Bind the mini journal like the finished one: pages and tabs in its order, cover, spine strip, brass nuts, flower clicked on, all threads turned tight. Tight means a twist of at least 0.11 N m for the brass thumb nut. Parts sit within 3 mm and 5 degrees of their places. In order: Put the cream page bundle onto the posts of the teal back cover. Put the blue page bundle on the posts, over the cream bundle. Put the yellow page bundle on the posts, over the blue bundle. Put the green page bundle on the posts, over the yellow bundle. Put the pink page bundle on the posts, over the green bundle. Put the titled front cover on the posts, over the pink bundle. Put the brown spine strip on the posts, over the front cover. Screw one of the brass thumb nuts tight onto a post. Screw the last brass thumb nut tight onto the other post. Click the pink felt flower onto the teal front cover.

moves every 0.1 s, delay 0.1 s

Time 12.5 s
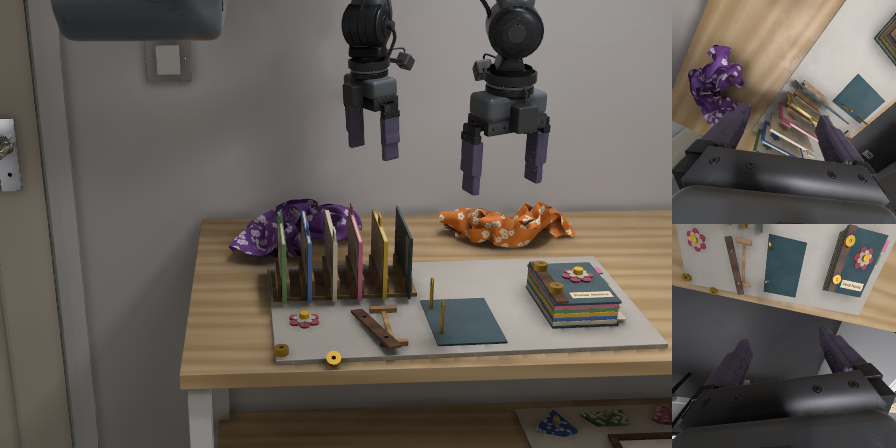C522 R559612566500600502589499545094e544517498 L518627649507600499552495415094e458531690

hold
B500499503
B501496510
B503492519
B504488529
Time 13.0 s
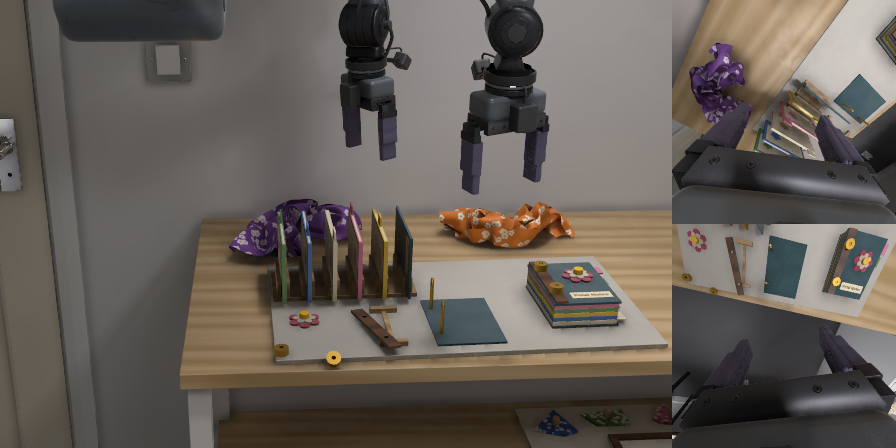C522 R559612567500600502588499547094e545517498 L516627649507600499554495416094e456531689

B505484538
B506480546
B508477554
B509475561
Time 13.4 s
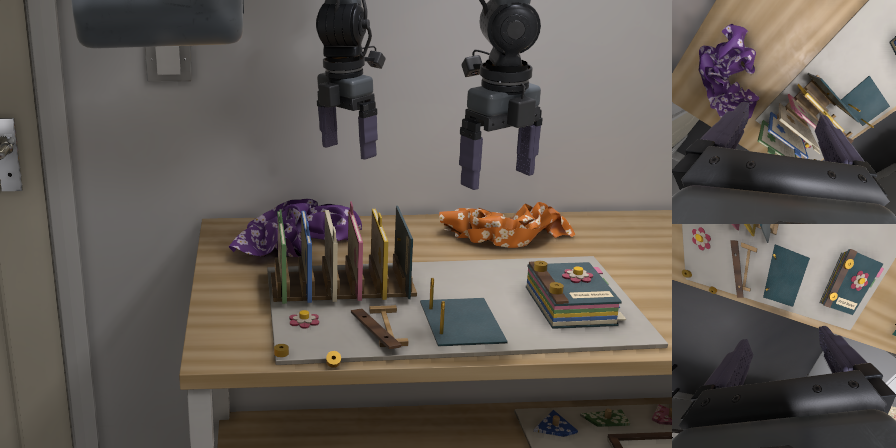C522 R559612574500600502582499557094e552517503 L506627650507600500564495423094e443531683

B510472567
B511470571
B511469575
B512468578
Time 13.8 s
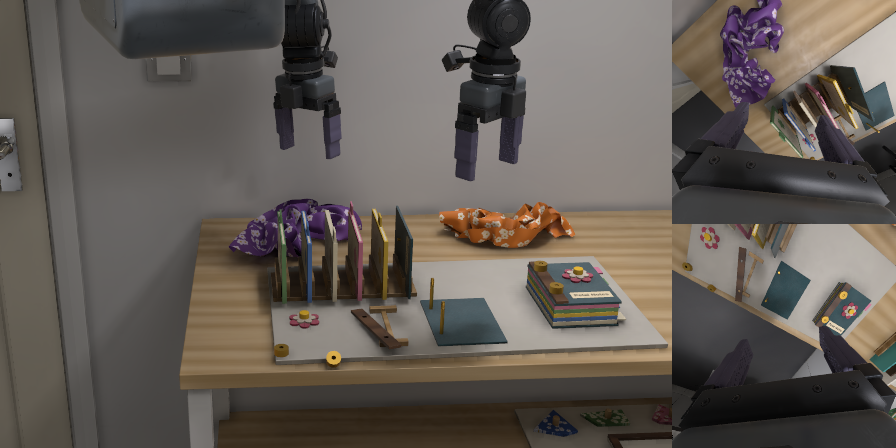C522 R556612585500600502568499573094e564517514 L489627648507600501579495438094e421531668

B512467580
B512467580
B512468578
B512469576
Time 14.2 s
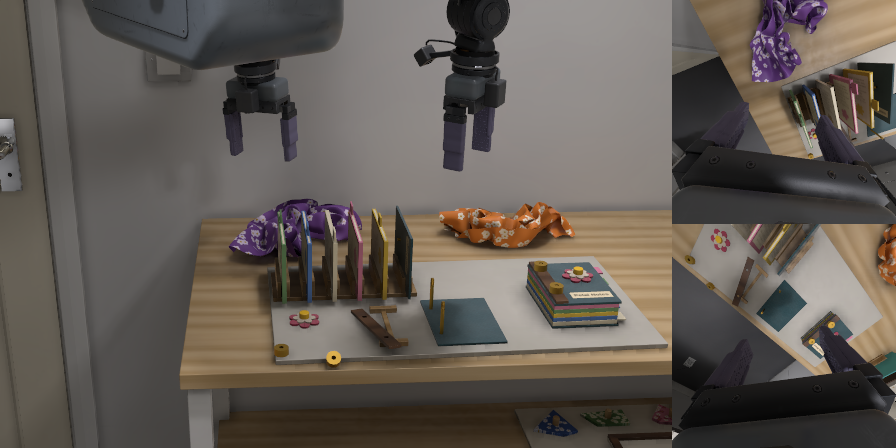C522 R550612596499600502548499587094e575517530 L469627642507600503591495459094e398531645

B511470573
B510471569
B509474564
B508477557
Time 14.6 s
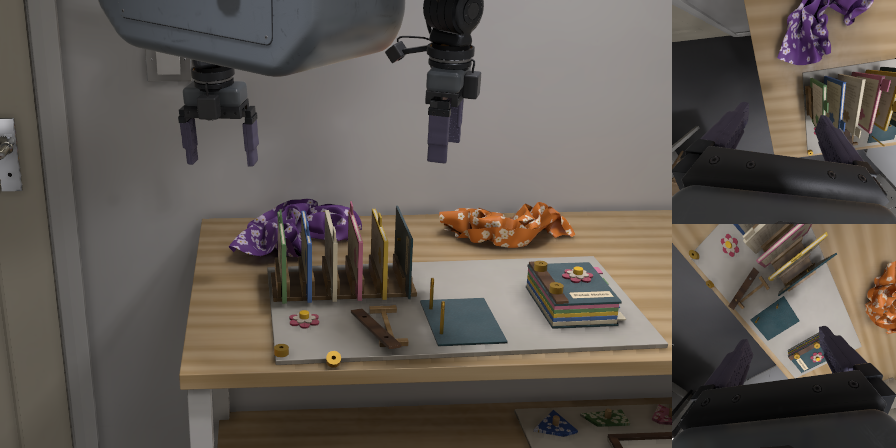C522 R542612606499600502528499596094e581517547 L453627632506600504598495480094e384531619

B507479550
B506482542
B505486533
B503490524
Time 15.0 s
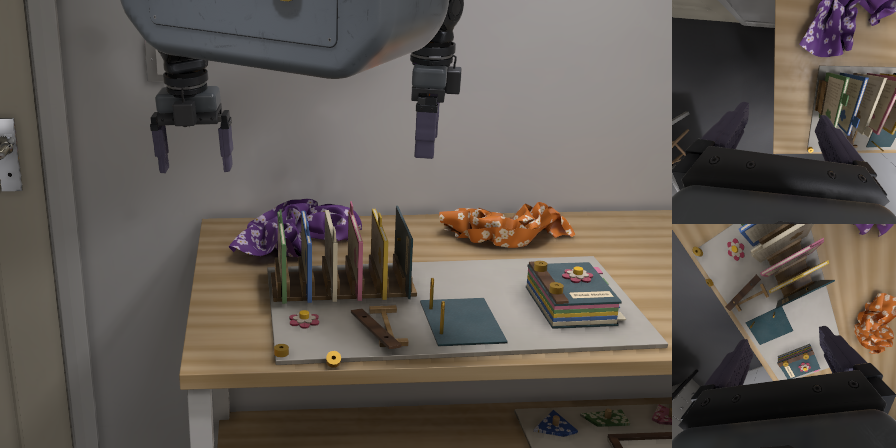C522 R536612611499600501514499599094e583517559 L444627624505600505600495495094e377531599

B501494514
hold
hold
R498501500501502500460 B500500500
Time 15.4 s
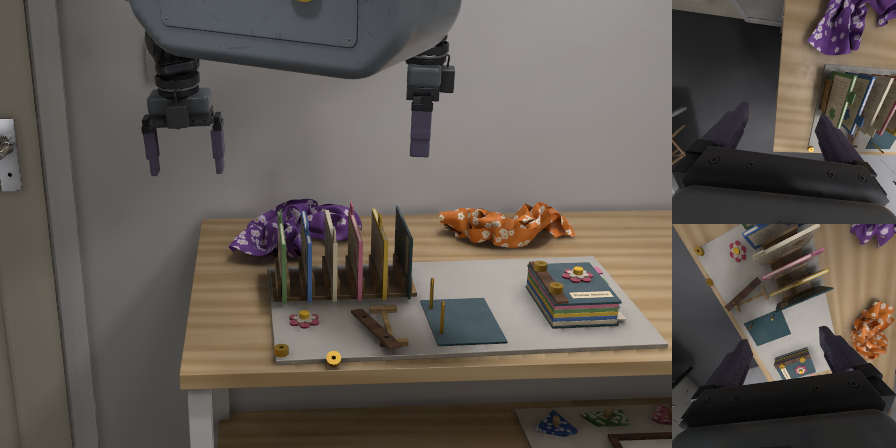C522 R534612612499600501510499599094e584517563 L442627622505600505600495499094e375531593

R488510498504509501460
R478519497508518502460
R471524497513528505500
R469525498516535508500
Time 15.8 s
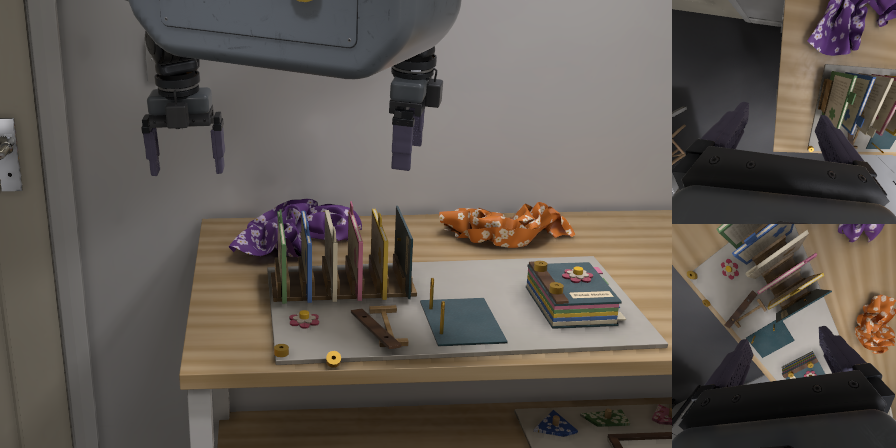C522 R528618611498599511530491595086e583521562 L442627622505600505600495499094e375531593

R471525498516537511460
R472524498516537513462
R473524498516537515500
R473524498516535517500
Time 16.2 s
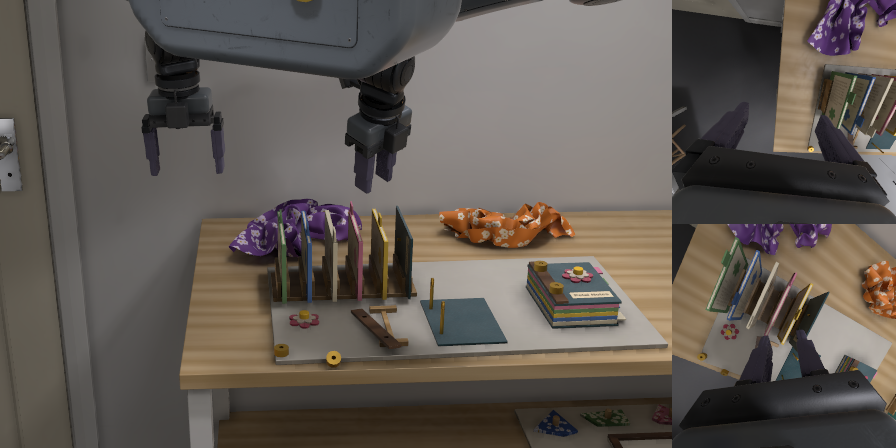C522 R515629611495593537577480560028e584536560 L442627622505600505600495499094e375531593

R475525498515531518500
R477525497513526518500
R481522497509519514500
R486518498506512509500
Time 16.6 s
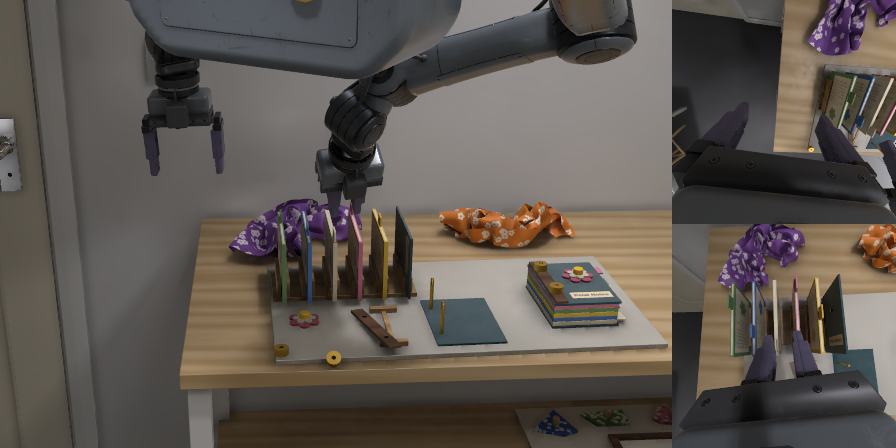C522 R504640610494582557598495517026e581553554 L442627622505600505600495499094e375531593

R493510500504505504500
R498503500
hold
R499500500500500501500
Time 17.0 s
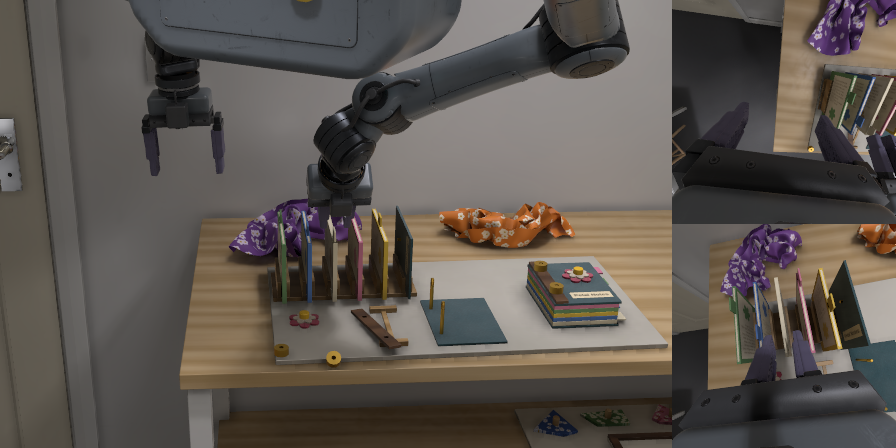C522 R501643609494579562600500510026e579557552 L442627622505600505600495499094e375531593

hold
hold
R501510500
R501519500
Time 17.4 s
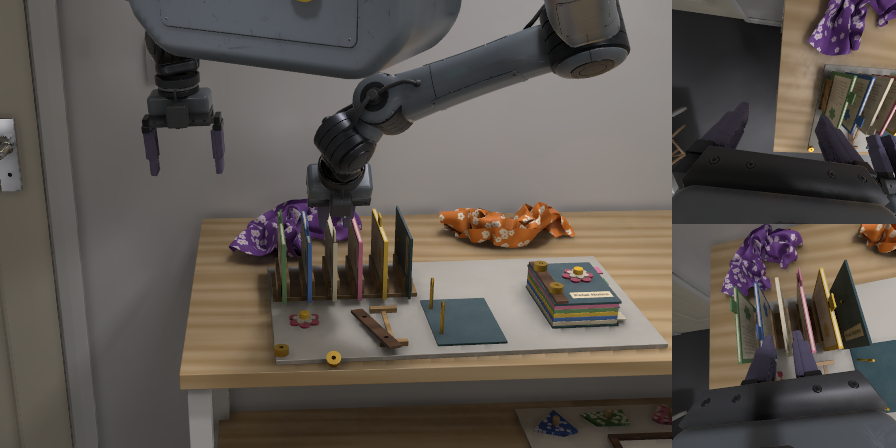C522 R501644609493578562600501510026e579557552 L442627622505600505600495499094e375531593

R500522500
R500520500
R500515499
R500510499
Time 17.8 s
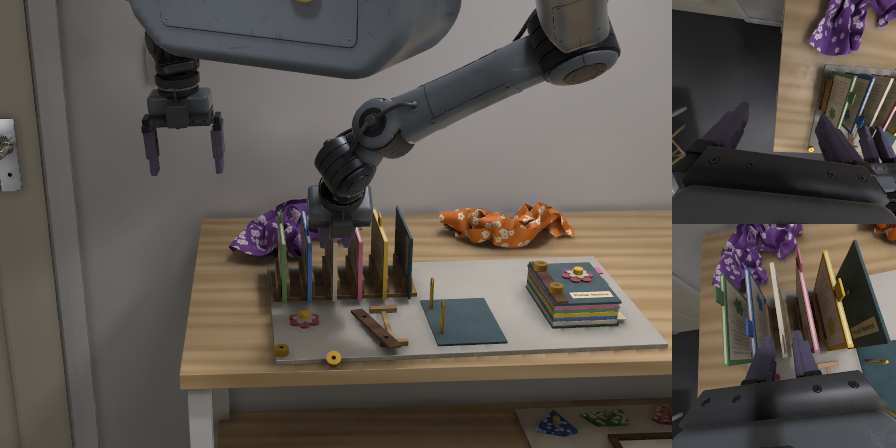C522 R501653609493579562600501510026e576559552 L442627622505600505600495499094e375531593

R501505500
hold
R500500500
R500500500500500499474
hold
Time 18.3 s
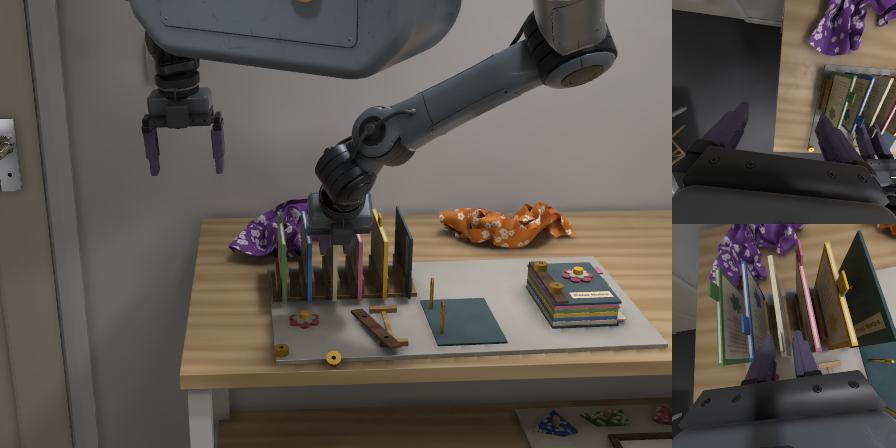C522 R501655609493579562600501510026e575560552 L442627622505600505600495499094e375531593

hold
hold
hold
hold
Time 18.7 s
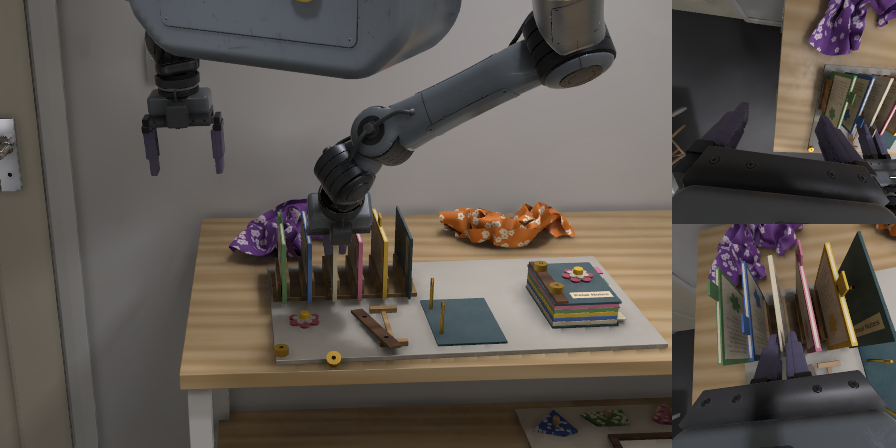C522 R501655609494579562600500510007e574560552 L442627622505600505600495499094e375531593

hold
hold
R500486500
R500473500
R501467501
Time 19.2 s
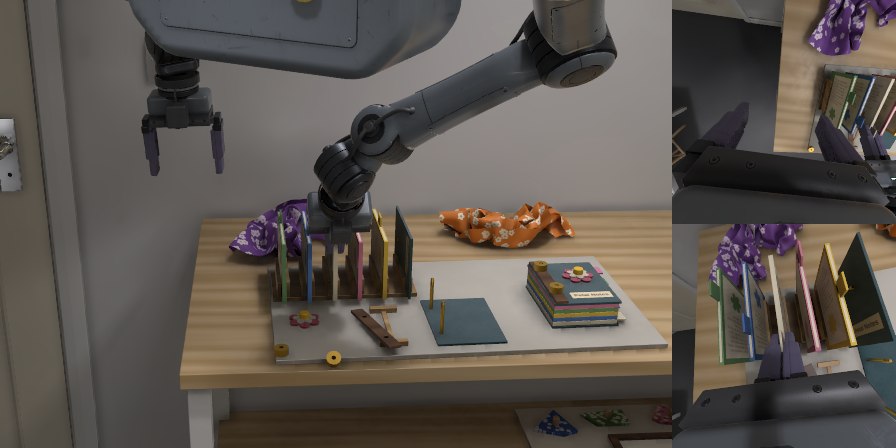C522 R501653609494579561600500510007e575559552 L442627622505600505600495499094e375531593

R501466500500500501500
R508462497499500505500
R517458492499500510500
R527456487498500515500
